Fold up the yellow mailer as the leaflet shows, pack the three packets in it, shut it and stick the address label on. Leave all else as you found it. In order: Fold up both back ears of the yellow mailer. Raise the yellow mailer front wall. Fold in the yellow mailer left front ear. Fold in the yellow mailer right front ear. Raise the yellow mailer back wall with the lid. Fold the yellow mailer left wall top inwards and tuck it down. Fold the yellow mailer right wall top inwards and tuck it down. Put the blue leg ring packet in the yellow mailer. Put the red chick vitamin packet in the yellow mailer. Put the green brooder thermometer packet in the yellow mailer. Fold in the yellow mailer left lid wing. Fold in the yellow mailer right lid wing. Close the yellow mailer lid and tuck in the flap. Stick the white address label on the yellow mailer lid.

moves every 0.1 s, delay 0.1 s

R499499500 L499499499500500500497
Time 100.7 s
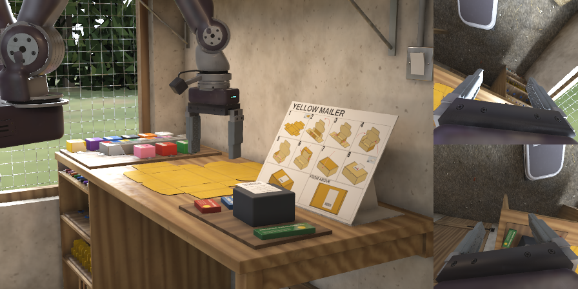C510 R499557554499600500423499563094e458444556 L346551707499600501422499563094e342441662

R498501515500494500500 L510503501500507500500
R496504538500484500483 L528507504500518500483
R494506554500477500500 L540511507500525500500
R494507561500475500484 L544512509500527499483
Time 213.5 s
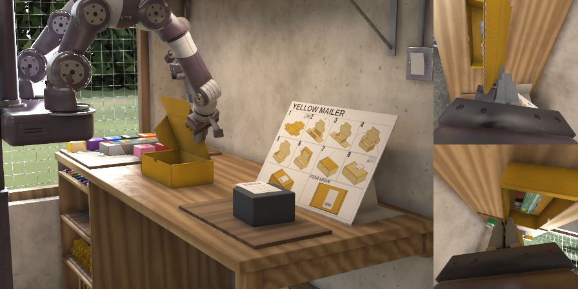C510 R486580735487570570425539447008e456483678 L482549739519598510587478545000e411460736

L493500496500498500500
L485502490500495500510
L481505488500495500507
L482508489500498500518
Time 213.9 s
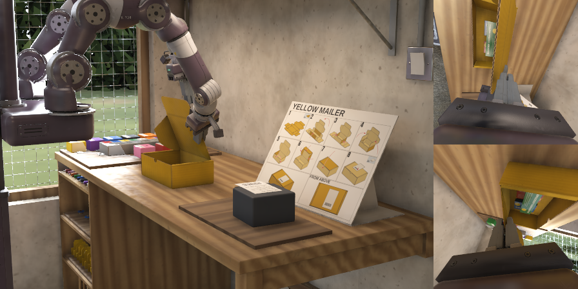C510 R486580735487570570425539447008e456483678 L479550736519598511585478548010e410459735

L487510493499499501500
L491512496499500502535
L495515499498500504500
L497517500497500506516
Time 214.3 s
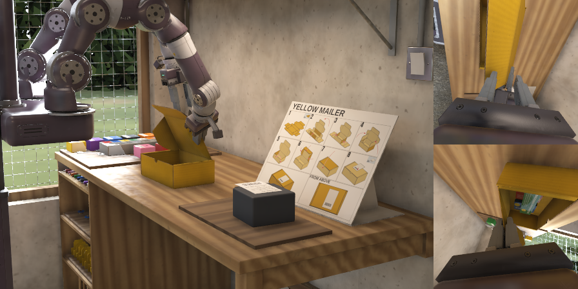C510 R486581735487570570425540447008e456484678 L475554734518598510584479550038e408458734

L500520502496500507500
L500523502496500507506
L502525504496500506500
L503525504497500506483
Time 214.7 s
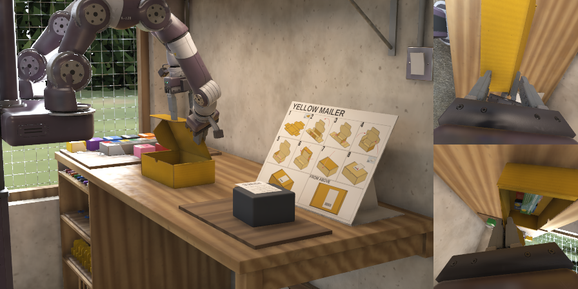C510 R486581735487570570425539447008e456484679 L475562734508600505586491551060e414464735

L503522504497501506500
L503518503497501505500
L501514502498500504500
R498498500 L499508501499500502500
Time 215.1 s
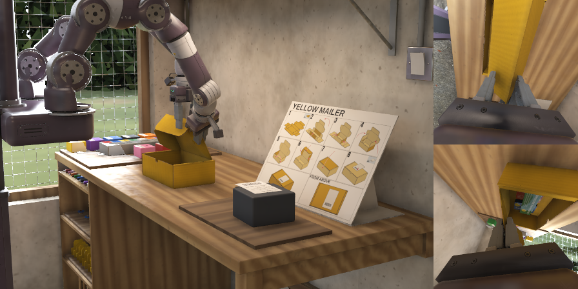C510 R486581735488570570425540447008e456484679 L477569735500600500586500551043e421471737

hold
L498504501500500500497
R498498500500499501515 L498504501500500500496
R501498500503502499500e492509494 Le503503501
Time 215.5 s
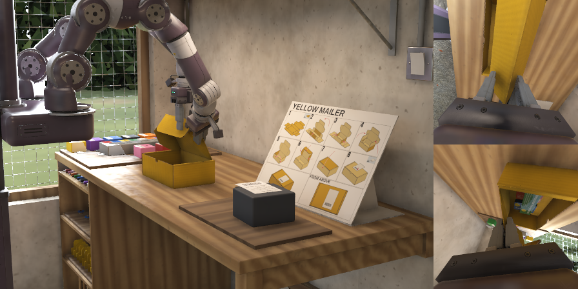C510 R486581735488570570425540447009e456483678 L478570735500600500586500551041e422472737

R503499499507505497524e479521486 Le503503502
R504500497504505501500e484521488 Le502503501
R502502495497503509515
R503504492491501512500
